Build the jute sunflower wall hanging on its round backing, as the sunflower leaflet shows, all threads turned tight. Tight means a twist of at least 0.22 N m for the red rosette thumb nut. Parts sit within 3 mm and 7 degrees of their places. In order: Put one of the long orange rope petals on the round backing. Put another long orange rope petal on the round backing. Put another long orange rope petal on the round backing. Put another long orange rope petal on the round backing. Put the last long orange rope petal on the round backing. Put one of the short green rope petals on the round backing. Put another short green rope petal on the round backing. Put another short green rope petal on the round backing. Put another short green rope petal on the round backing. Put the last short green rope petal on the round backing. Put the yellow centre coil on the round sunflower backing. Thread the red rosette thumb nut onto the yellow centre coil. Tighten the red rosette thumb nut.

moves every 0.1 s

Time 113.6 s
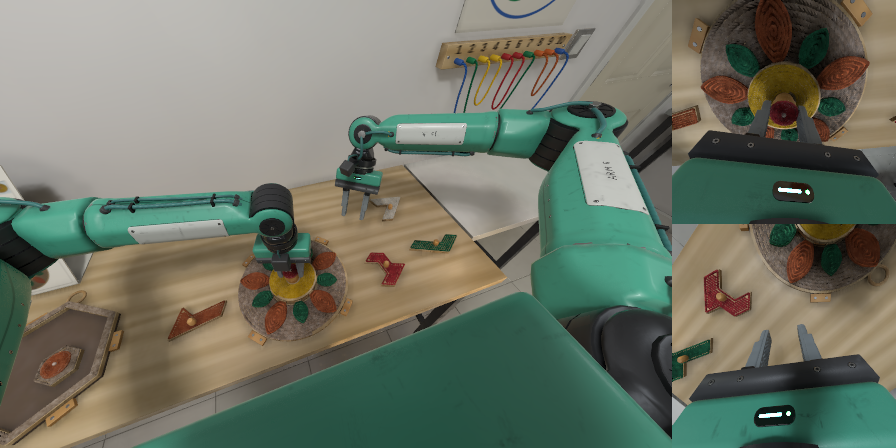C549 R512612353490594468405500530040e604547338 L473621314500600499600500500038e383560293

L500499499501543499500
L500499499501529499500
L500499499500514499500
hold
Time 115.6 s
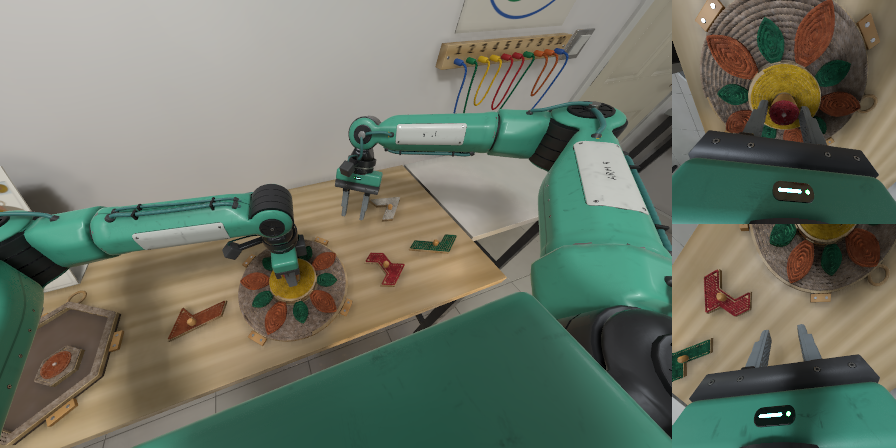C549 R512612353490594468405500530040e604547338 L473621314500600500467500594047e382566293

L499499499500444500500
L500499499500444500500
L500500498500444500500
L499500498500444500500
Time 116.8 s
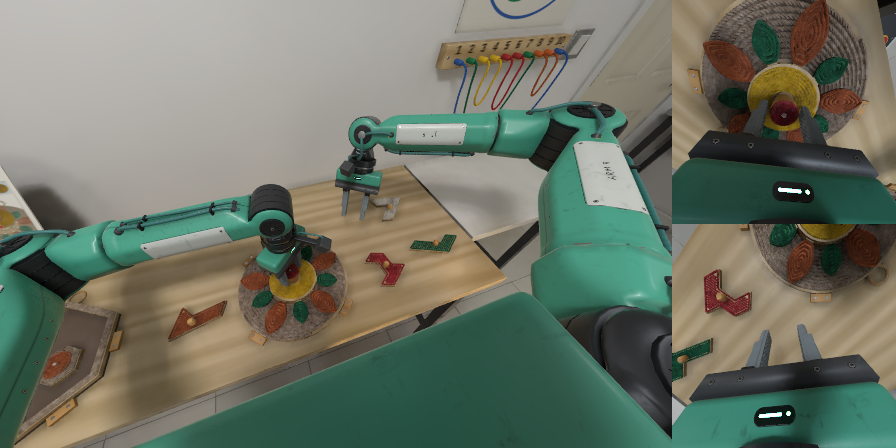C549 R512612353490594468405500530040e604547338 L473621314500600500464500407047e383575291

L500499499500472500500
L500500499500486500500
hold
L499499498
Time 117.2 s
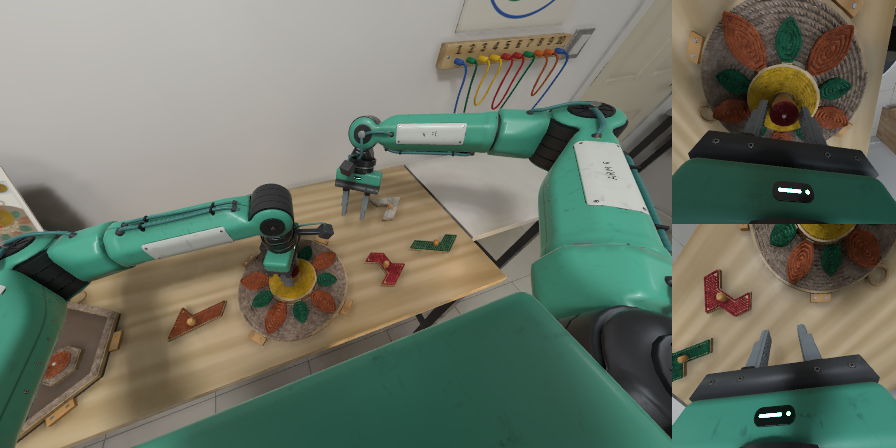C549 R512612353490594468405500530040e604547338 L473621314500600500490500401047e383576291

L499499498501500500500
hold
hold
L500499499500507500473
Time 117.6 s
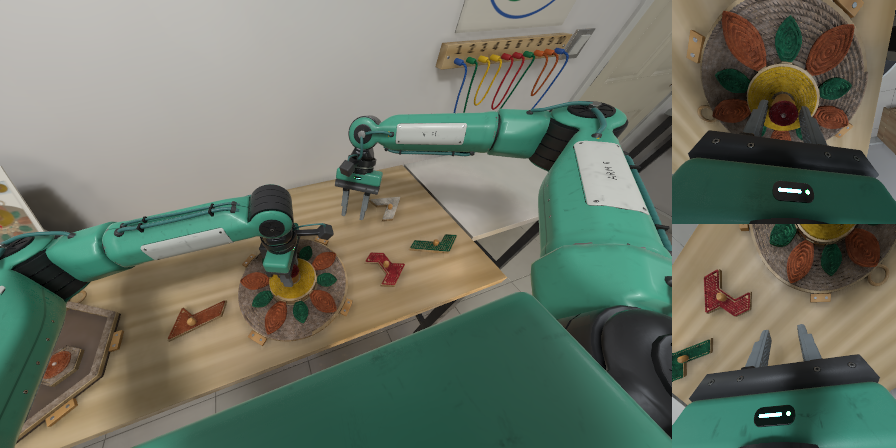C549 R512612353490594468405500530040e604547338 L473621314500600500490500401047e383576291

L500499499500516500500
L499499499500533500500
L499499499500547500500
L499499499500554500500
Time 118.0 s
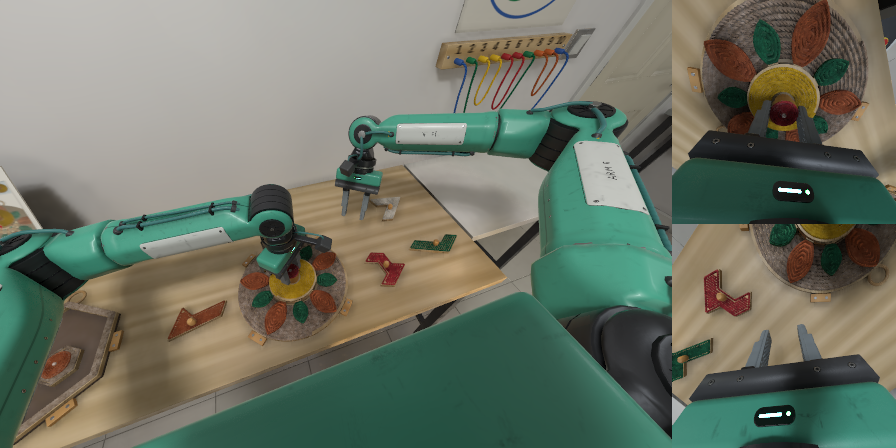C549 R512612353490594468405500530040e604547338 L472621314500600500448500414038e383575291

L499499499500556500500e500489502
L500499499500557500500
L500499499500557500500
L500499499500556500500
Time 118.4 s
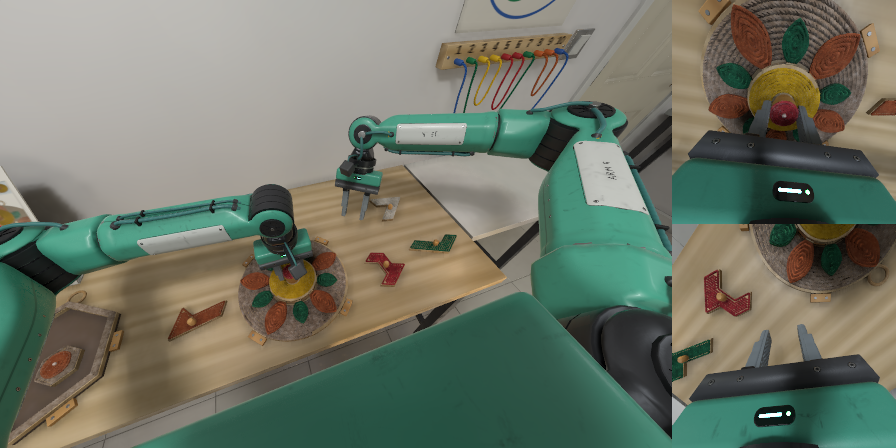C549 R512612353490594468405500530040e604547338 L473621314500600500405500469038e383571292

L500499499500556500500
L500499499500557499500e500492501
L500499499500556499500
L500499499500556499500
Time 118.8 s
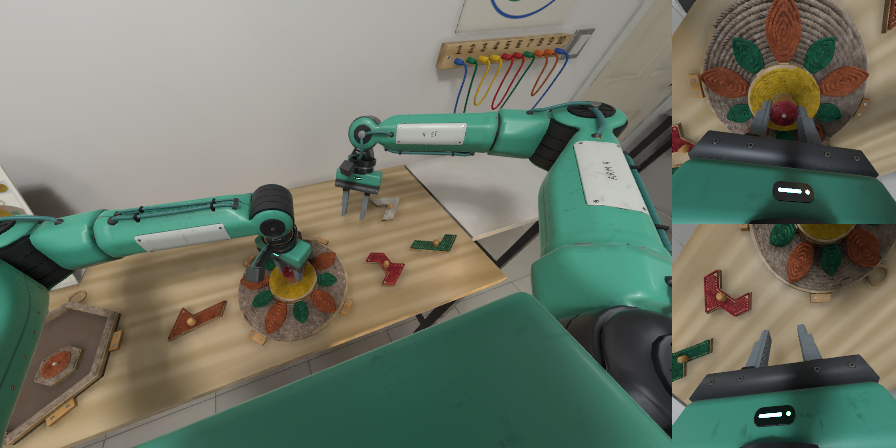C549 R512612353490594468405500530040e604547338 L472621314499600500417500556038e383568293

L500499499500556499500
L500499499500557499500e498492500
L500499499500556499500
L500499499500556499500
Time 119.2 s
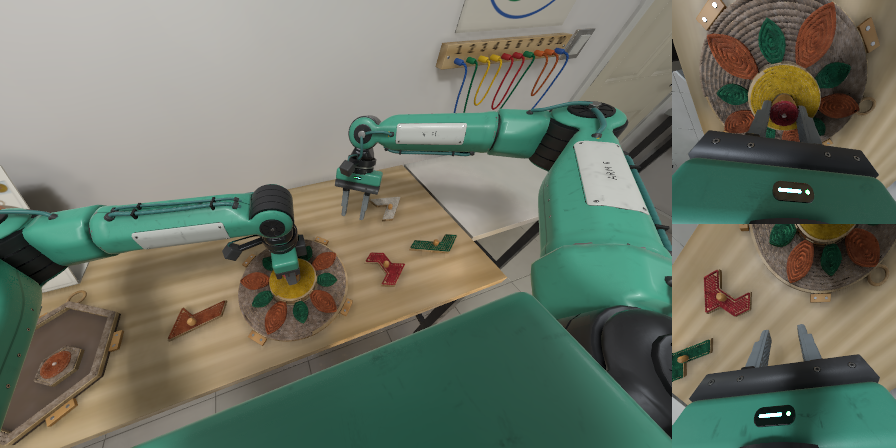C549 R512612353490594468405500530040e604547338 L472621314500600500484500599038e382565293

L500499499500556499500
L500499499500556500500
L500499499500556500500e500492501
L500499499500557500500
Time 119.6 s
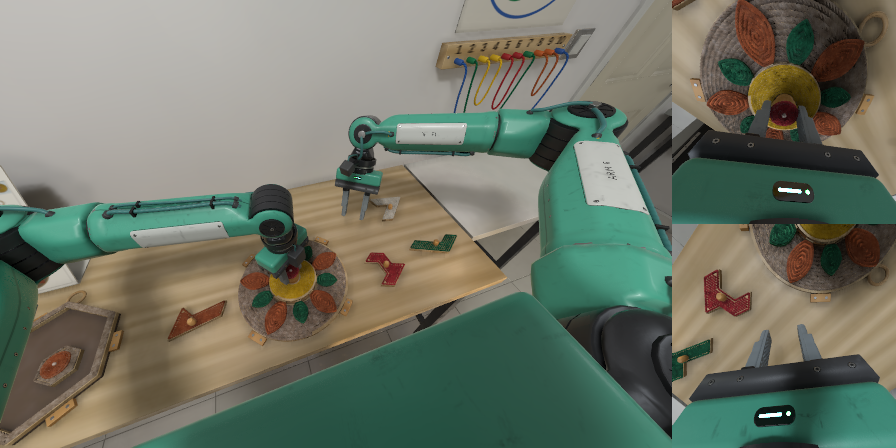C549 R512612353490594468405500530040e604547338 L472621314500600500561500579038e383563293

L500499499500557500500
L500499499501556499500
L500499499501556499500
L500499499500556499500
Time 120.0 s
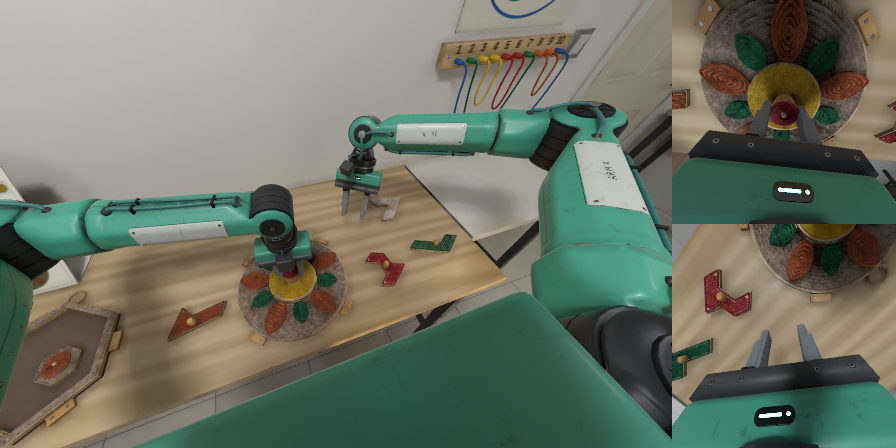C549 R512612353490594468405500530040e604547338 L472622314500600500600500509038e383561293

L500499499500554499500e500496500
L500499499500543499500
L500499499500529499500
L500499499500514499500
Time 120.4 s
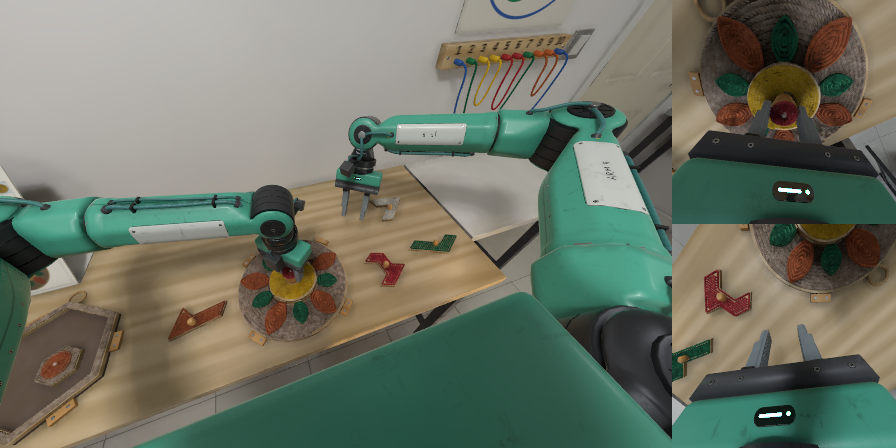C549 R512612353490594468405500530040e604547338 L472622314499600500586500450038e383559294

hold
hold
L500499499500493499510
L500499499500484499509
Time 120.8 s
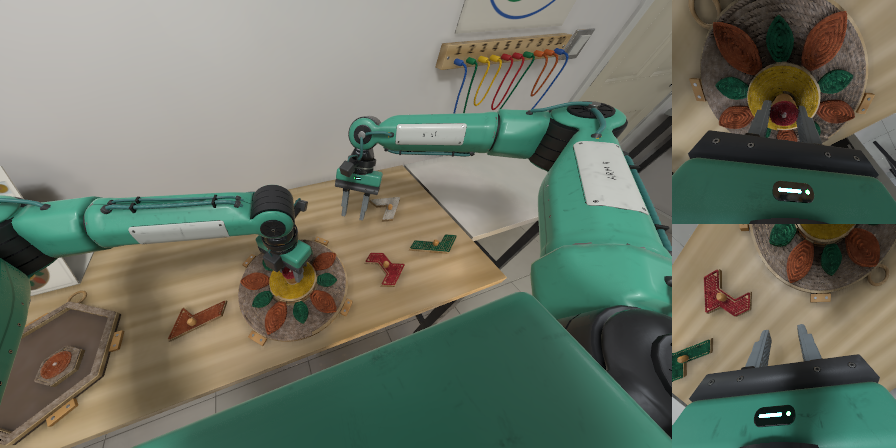C549 R512612353490594468405500530040e604547338 L473622314499600500586500449042e383560294

L500499499500467499500
L499499498500453499500e497503498
L499500498500445500500
L499499499500444500500
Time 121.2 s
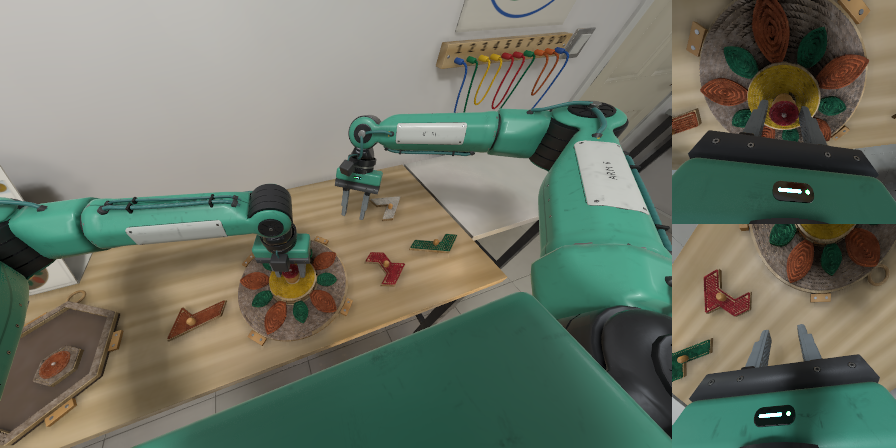C549 R512612353490594468405500530040e604547338 L472621314500600500600500507047e382560293

L500499499500444500500
L500500498499444500500
L500500499499444500500e501504500
L499499499500443500500
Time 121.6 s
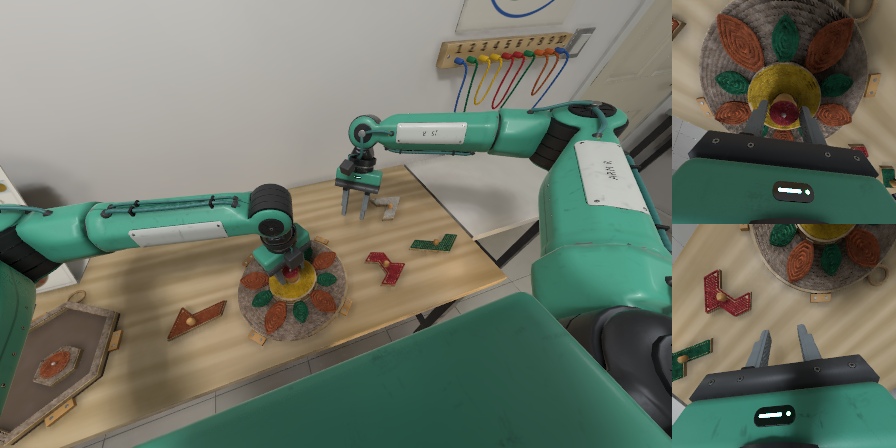C549 R512612353490594468405500530040e604547338 L473621314501600500563500578047e382563293

L499499499500444500500
L499499499500444500500
L500499499499444500500
L500499499499444500500e501504500
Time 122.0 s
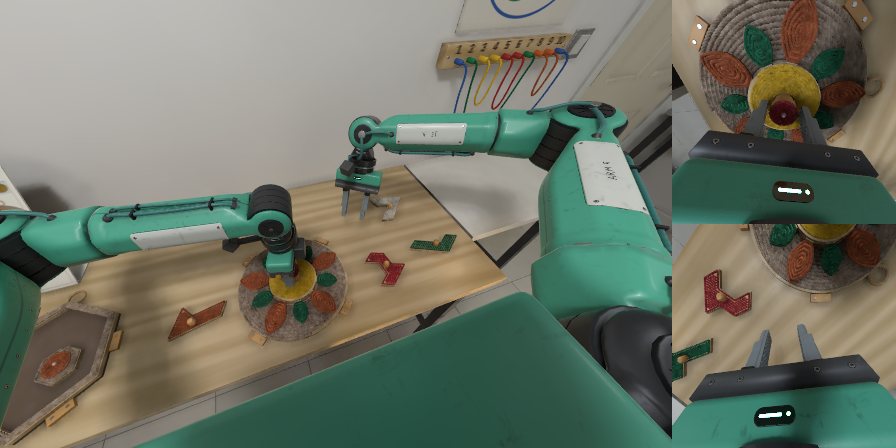C549 R512612353490594468405500530040e604547338 L473621314501600500487500599047e382566293

L500500499500444500500
L499500499500443501500
L499499498499443500500
L500499499500444500500
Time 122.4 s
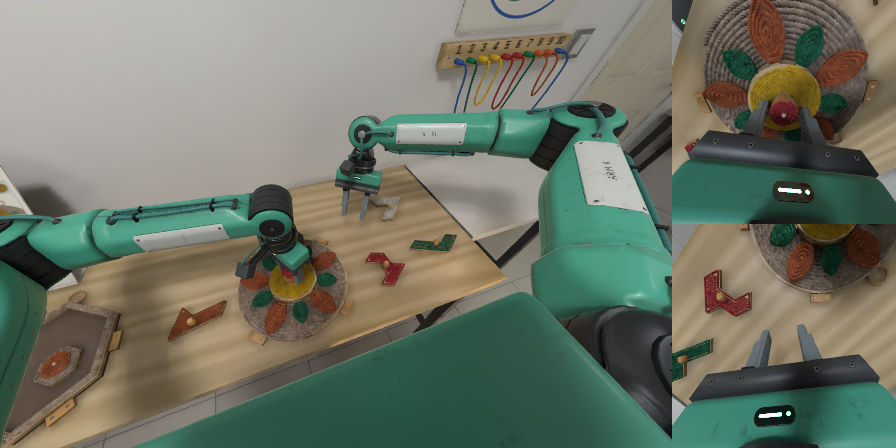C549 R512612353490594468405500530040e604547338 L472621314500600500418500558047e382568292

L500499499500444500500e500506499
L500499499500444500500
L499499499500444500500
L499500498499444500500
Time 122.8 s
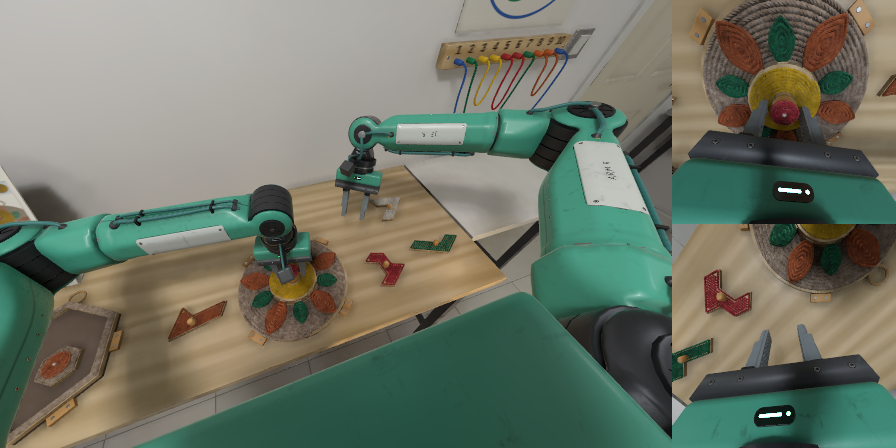C549 R512612353490594468405500530040e604547338 L472622314500600500402500481047e383571292

L500500498499443500500e500507499
L500500499500444500500
L500499499500444500500
L499499499500446500500
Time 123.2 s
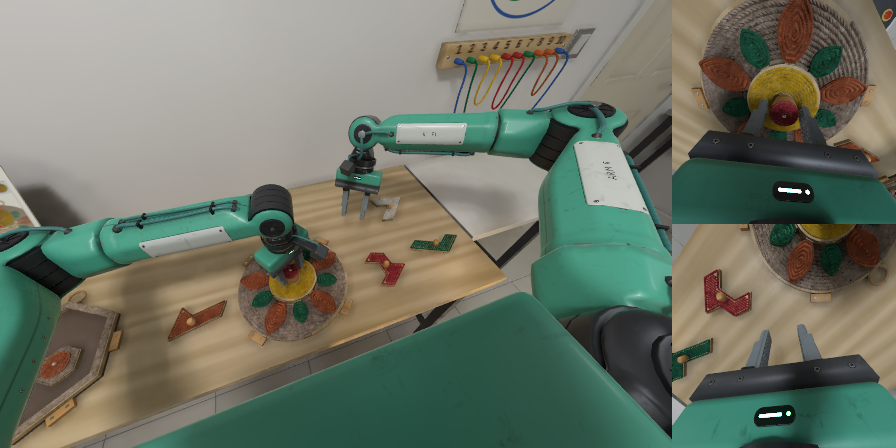C549 R512612353490594468405500530040e604547338 L473621314500600500447500415047e383574292

L499499499500457500500
L500499499500472500500
L500499499500486500500
hold
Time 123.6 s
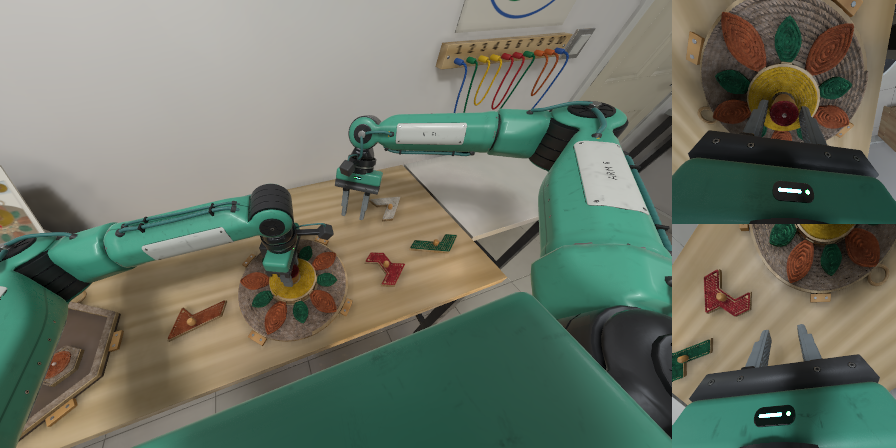C549 R512612353490594468405500530040e604547338 L473621314500600500490500401047e383577291

hold
L499499499501507500473
L499499499501516500500
L500500499500532500500e498492501
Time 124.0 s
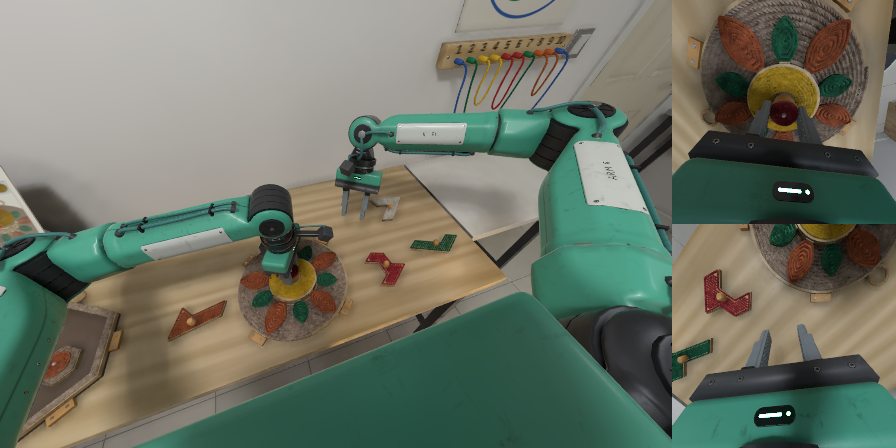C549 R512612353490594468405500530040e604547338 L472621314500600500480500402038e383577291

L500500499500547500500
L500500499501554500500
L500500499501555500500
L500500499500555500500
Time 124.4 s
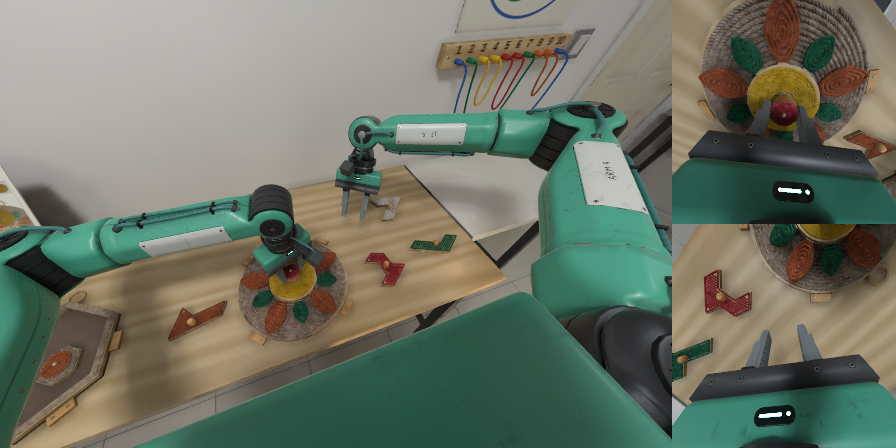C549 R512612353490594468405500530040e604547338 L473622314500600500420500440038e383573292

L500500499500555500500e497490501
L500500499501556499500
L500500499501556499500
L500500499500555499500
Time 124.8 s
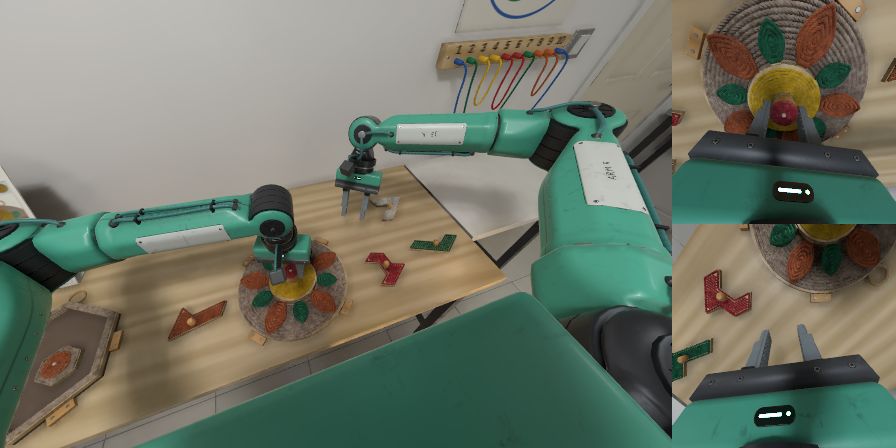C549 R512612353490594468405500530040e604547338 L472622314500600500401500516038e383569292

L500500499500555499500
L500500499500555499500e498493500
L500500499500555499500
L500500499500555499500
